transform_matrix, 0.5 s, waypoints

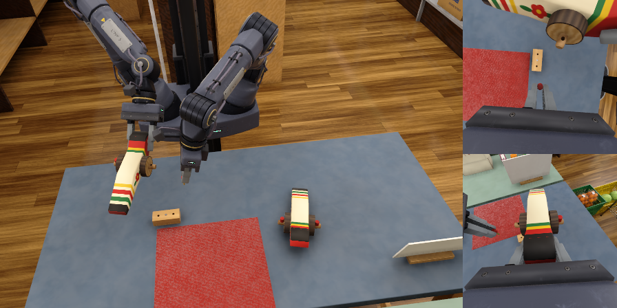R 460 -165 1008, 68 -18 -71, -25 -97 0, 48. L 556 -44 966, 0 -26 -97, -100 1 -1, 11. Base. Camera 1282 39 1717, -73 5 -69, 11 99 -5
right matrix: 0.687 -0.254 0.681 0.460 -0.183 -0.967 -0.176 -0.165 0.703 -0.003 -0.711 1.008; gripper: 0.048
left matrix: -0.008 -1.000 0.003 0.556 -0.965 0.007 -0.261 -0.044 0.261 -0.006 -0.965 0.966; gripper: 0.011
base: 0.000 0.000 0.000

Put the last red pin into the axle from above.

right matrix: 0.683 -0.252 0.685 0.461 -0.181 -0.968 -0.176 -0.156 0.707 -0.004 -0.707 1.008; gripper: 0.038
left matrix: -0.220 -0.974 -0.055 0.537 -0.940 0.226 -0.255 -0.094 0.260 -0.004 -0.965 1.048; gripper: 0.000
